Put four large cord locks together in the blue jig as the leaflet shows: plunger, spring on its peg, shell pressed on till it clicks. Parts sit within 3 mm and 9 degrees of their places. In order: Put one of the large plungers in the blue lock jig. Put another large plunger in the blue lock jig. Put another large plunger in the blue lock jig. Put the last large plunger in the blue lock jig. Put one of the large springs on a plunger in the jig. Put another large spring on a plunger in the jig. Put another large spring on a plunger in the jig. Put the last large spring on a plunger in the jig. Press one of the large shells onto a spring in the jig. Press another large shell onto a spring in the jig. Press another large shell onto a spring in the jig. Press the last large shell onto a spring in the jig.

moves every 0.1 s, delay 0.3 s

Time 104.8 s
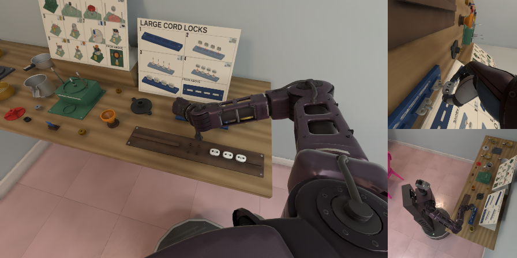C555 R492624364519562576403499525019t513517604i513561605m506537557r492535550l482534545e569571320 E478554

R499499499
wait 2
R499501499502500499500
R499503498503500499500
R499504498
R500504499
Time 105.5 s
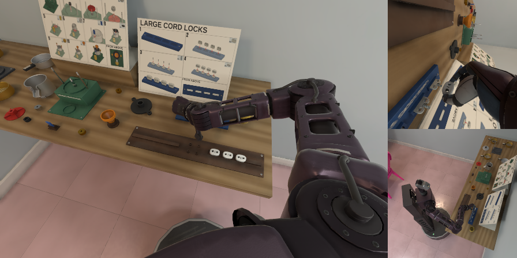C555 R493623364519562576403499525019t513517604i513561605m506537557r492535550l482534545e569570320 E478554

hold
R499501499
R499500499
hold
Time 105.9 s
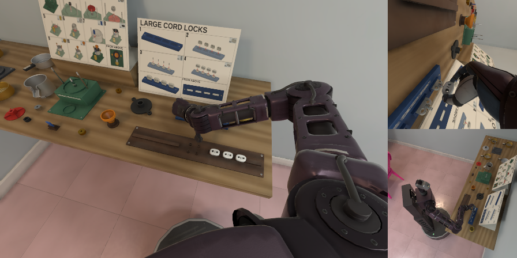C555 R492624364520560578403500525019t513517604i513561605m506537557r492535550l482534545e568572320 E478554

hold
R500501500
R500503500499500500500
R499504500
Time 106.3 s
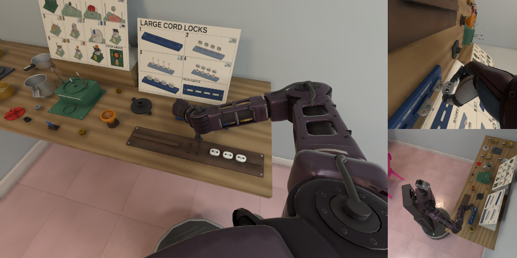C555 R492625364520560578403500525019t513517604i513561605m506537557r492535550l482534545e568572320 E478554

R499505499
R499506499
R500506499
R500505499
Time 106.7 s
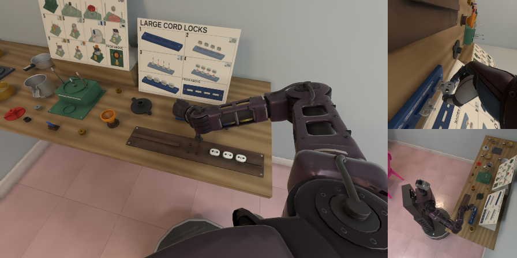C555 R493626365520560577403500525019t513517604i513561605m506537557r492535550l482534545e568573320 E478554

R500505499
R499504499
R499503499
Rt501508499i501493499m500500499
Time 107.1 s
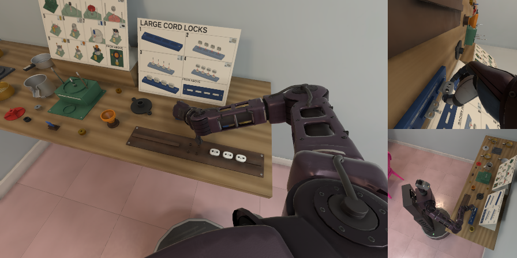C555 R493629364520560577403500525019t513517604i513561605m506537557r492535550l482534545e568574319 E478554

R500502500t501509499i501492499r500501499
Rt502510499i501491499m500500498l500500499
Rt502511498i501490498m500500498r500501498
R500498500t502512498i501488498m500500498l500501498
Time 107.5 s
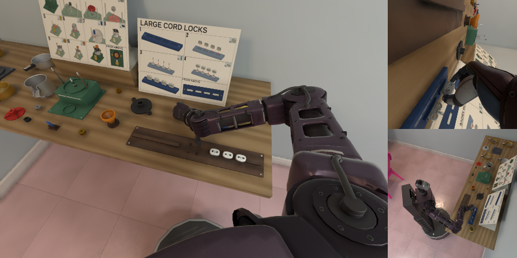C555 R492630364520560577403500525019t512517604i513561605m506537557r492535550l482534545e567575319 E478554

R500496500t502513497i501487497r500501498
Rm500501499
R499498499t501509498i501491498
Rt500506499i501494499
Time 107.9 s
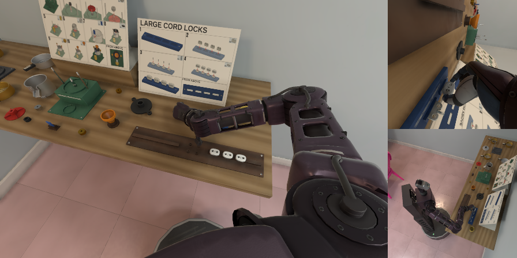C555 R492630364520560577403500525019t512518604i513561605m506537554r492536548l482534544e567575319 E478554

Rm500499501r500499501l500499501
Rm500499502r500499502l500499502
Rm500499502
R500501499
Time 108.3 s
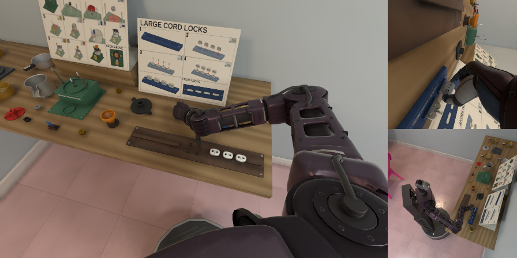C555 R493629364520560577403500525019t512518604i512561605m506538553r492536547l482535543e568574319 E478554

R500502499
hold
hold
R499500499t501505499i501496499m500500501
Rt500502500i500499500m500500501
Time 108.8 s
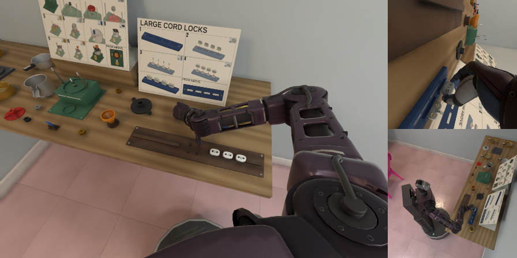C555 R493630364520560577403500525019t512517604i512561605m506537555r492535549l482534545e568575319 E478554

Rt500499500i500501500m500500499
Rt500497500i500503500m500500499
Rt500496500i500503500
hold
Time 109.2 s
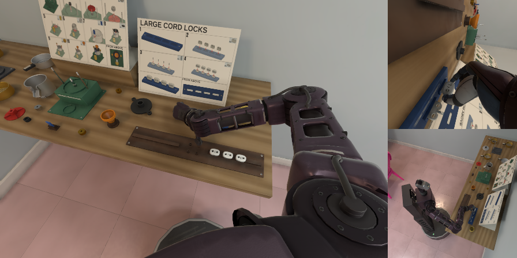C555 R493630364520560577403500525020t512517604i512561605m506537556r492535549l482534545e568575319 E478554

Rt500499500i500502500m500500503r500500502l500500501
Ri500501500m500500505l500500502
R500499499m500500505l500500503
Rm500500504r500500502l500500501
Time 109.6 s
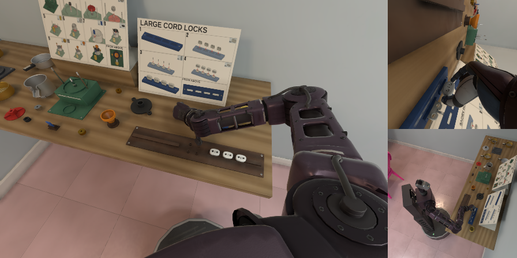C555 R493630364520560577403500525025t512513604i512564605m506537555r492535549l482534545e568575319 E478554

R501498499l500500501
R500497499t501500500r500500502l500500501
R500495499499500500500m500500501
R499490499495500501500r500500501
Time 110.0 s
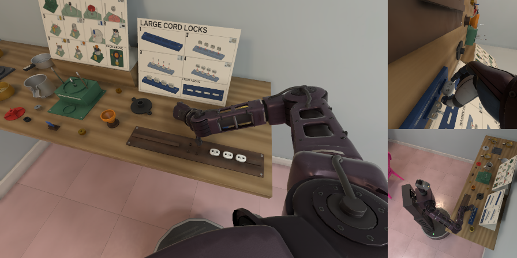C555 R493630364520560577403500525025t512513604i512565605m506537561r492535552l481534547e568575319 E478554

R500486498490500503500r500500501l501500501
R504486495485500504500r500499502l501499502
R510488492482500505500r500499501l500500501e515476498
R514490487482500505500l500499501
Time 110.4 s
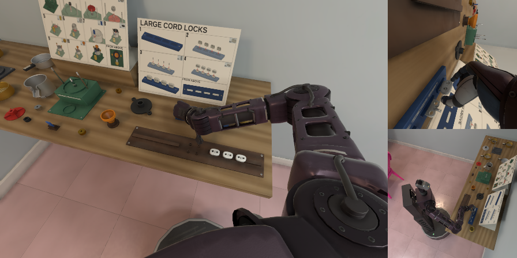C555 R493628364519563575403500525025t513513604i512565605m506537562r492535553l481534548e569573319 E478554

R517492484482500504500r500499501
R520493482481500504500
R523494479481500505500
R525495477481500505500
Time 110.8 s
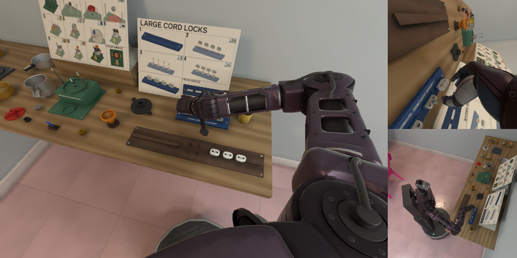C555 R497623360514580558403499525025t513513604i512565605m506537562r492534555l482533550e575564318 E478554

R527497475481500505500
R528498475481500504500
R529499474481500504500
R529500473481500505500
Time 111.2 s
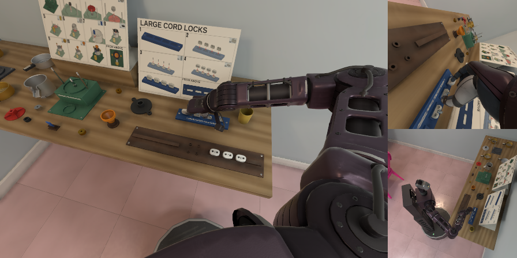C555 R506621351508594534403499525025t513513604i512565605m506537562r492533556l482533550e585557312 E478554

R529502473481500504500
R529503473480500504500
R528504474480499504500
R527505475481499505500
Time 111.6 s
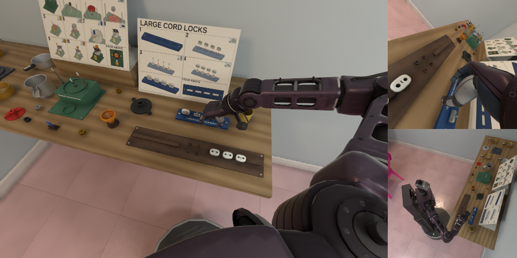C555 R518621339501600507403499525025t513513604i512565605m506537562r492533556l482533550e595554302 E478554

R526506476481500505500
R524507478481500504500
R521507481481500504500
R518508484481500504500
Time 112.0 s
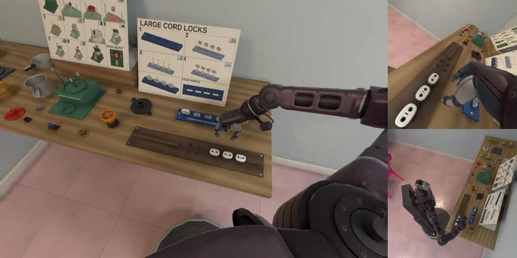C555 R530622328494598479403499525025t513513604i512565605m506537562r492533556l482533550e602555293 E478554

R516509487481500504500
R512510490484499504500
R508510493488499503500
R503507496494500501500
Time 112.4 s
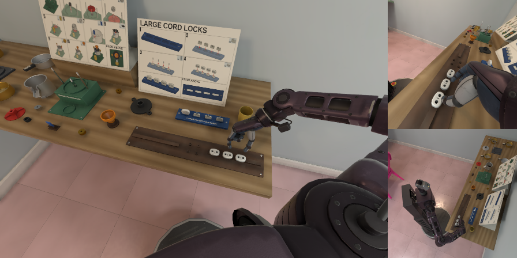C555 R540625319487587453403500526025t513513604i512565605m506537562r492533556l482533550e604556290 E478554

R500502498498500500500
hold
hold
R499503500
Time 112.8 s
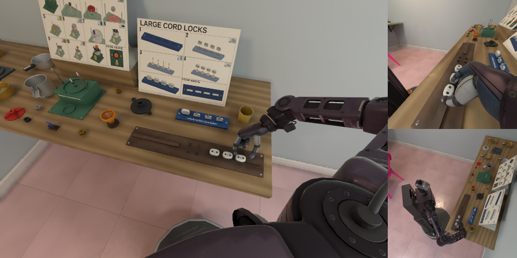C555 R543628315484577438403500525025t513513604i512565605m506537562r492533556l482533550e602557293 E478554

R498506500
R498507500
R499507500
R499506499
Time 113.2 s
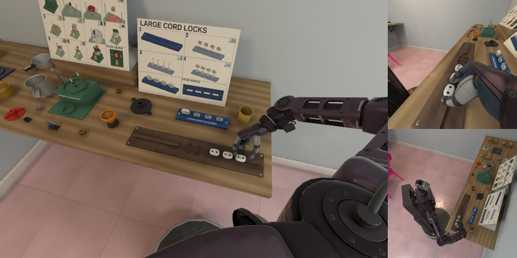C555 R543629315484577438403500525025t513513604i512565605m506537562r492533556l482533550e602558293 E478554

R499505499
hold
hold
Rt499505500i500495500
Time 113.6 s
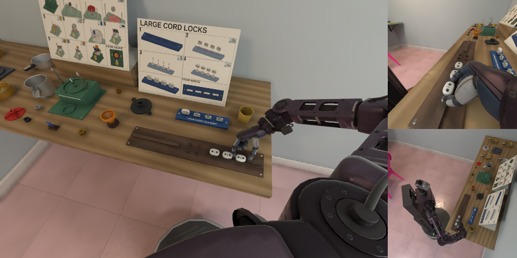C555 R543632315484577438403500525025t513513604i512565605m506537562r492533556l482533550e601559295 E478554

hold
Ri500495500
Rt499504500i500494500
Rt499502499i500496499
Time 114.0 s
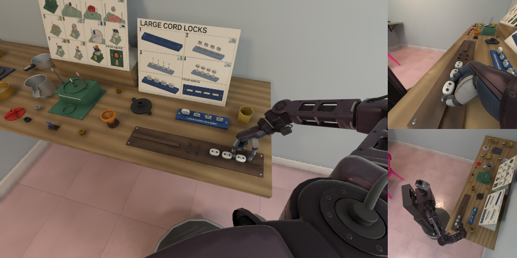C555 R543632315484577438403500525023t513515604i513564606m506537562r492533556l482533550e600559295 E478554

Rt500507499i501492498m500500498r500500498l501500499
Rt500509498i501490498m500500497l501500498
Ri501492498r500500497
Ri501492499m500500497l501500498
Rr500500498l501500498
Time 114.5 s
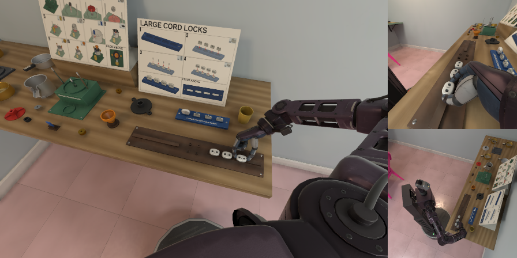C555 R543632315484577438403500525019t513517604i513560605m506537561r492533555l482533550e600559295 E478554

Rt500508499m500500497r500500498l500500498
Rt500509498r500500498l500500498
R499498500m500500497r500500498l500500498
R499495499501501500500r500500498
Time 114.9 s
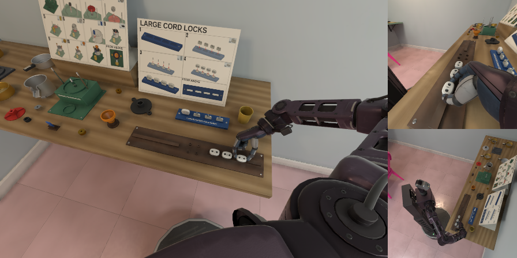C555 R543632315484577438403500525019t513517604i513560605m506537557r492533552l483533547e600559295 E478554

R499491499505501499500t500507499i500492498m500500498r500500498l500501498
R498488499510500497500t500504500i500495499m500501499r500501499l500501499
R495489502515499496500t500503500m500500501l500501500
R492491506517500495500t500505499i500496499m500500502r499502501
R488491511518500495500l500500501
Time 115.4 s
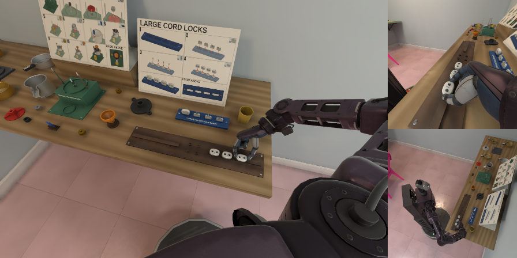C555 R543631315484579440403500526019t513518604i513561605m506537554r492533549l482533545e602558293 E478554

R485492513518500495500
R483492516518500496500
R481492518518500496500
R479493520518500495500
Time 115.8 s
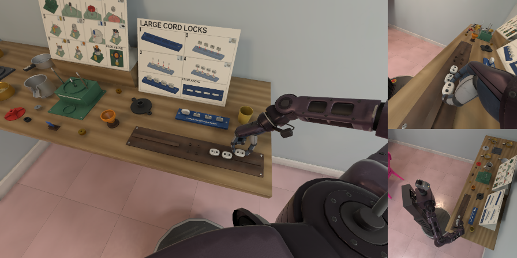C555 R540627318490592461403500525019t513517604i512561605m506537556r491535550l482534545e605555288 E478554

R478494521518500495500
R477494523518500495500
R477494523518500495500e489498519
R476495524519500495500e486497521
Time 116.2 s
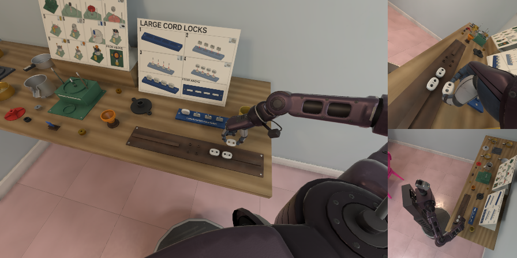C555 R533624327497599487403500525019t513517604i512561605m506537556r491535550l482534545e604555290 E478554

R476496524519500495500i501494500m500500501l500500501
R476497524519500495500t500506499i501493499
R478498523518500495500t500507499m500500499r500500499l500500499
R479499522518500495500t500508499i501492498
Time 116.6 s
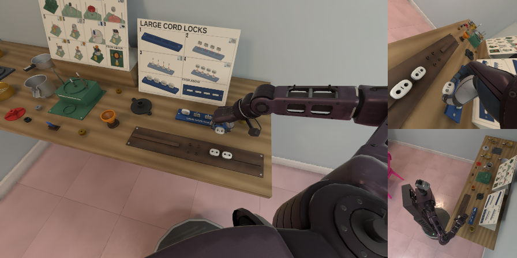C555 R523622338504599513403501526019t513517604i512561605m506537556r491535550l482534545e599555298 E478554

R480500521519500495500t501509499i502491498m500500498r500501498
R481501519519500495500m500500498l500501499
R483502517519500495500r500501498
R485504514519500495500t500509498m500501498l500501499
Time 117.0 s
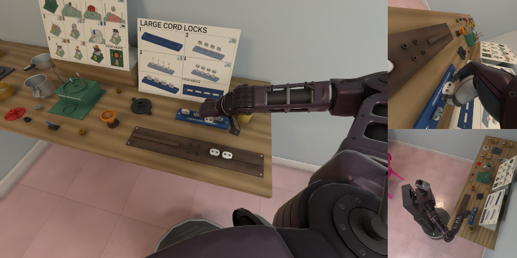C555 R514621349511591539403501525019t513517604i512560605m506537556r491535549l482534545e591557307 E478554

R487505511518500496500
R490506509515500496500
R493506506512500497500
R496504502508500498500t501506499i500495499m500500501l501500500
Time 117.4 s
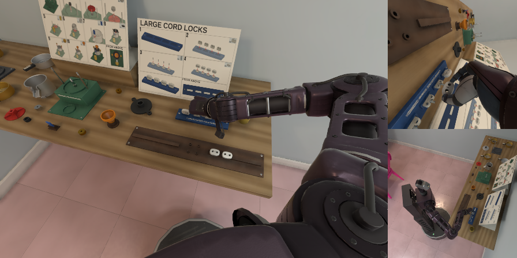C555 R507621358517576562403500525019t513517604i513560605m506537553r491536548l481535544e583562313 E478554

R499501500t501504500i500497500m500499502r500499501l501499501
Rm500499503r500499502l501499502
Rm500499503r500499502
Ri500495499r500499502
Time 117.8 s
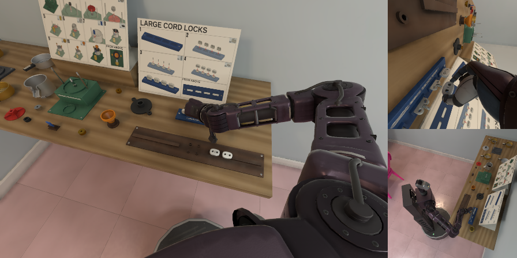C555 R504623361519563575403500525020t513517604i513560605m506538553r491536547l481535543e579568315 E478554

R500501500499500500500
R500502500499499501500
R500503500499499501500
R499504499
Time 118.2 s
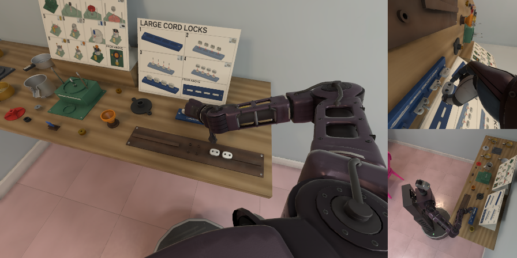C555 R504623361520563575403500525019t513517605i513561606m506537556r492535550l482534545e579568315 E478554

R499503499
hold
hold
R500498499
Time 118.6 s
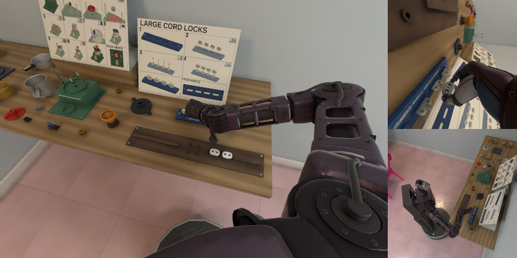C555 R504624361518564574403499525019t513517605i512561605m506537556r492534550l482534545e579568314 E478554

R499496499
R499495500
R499495500
hold
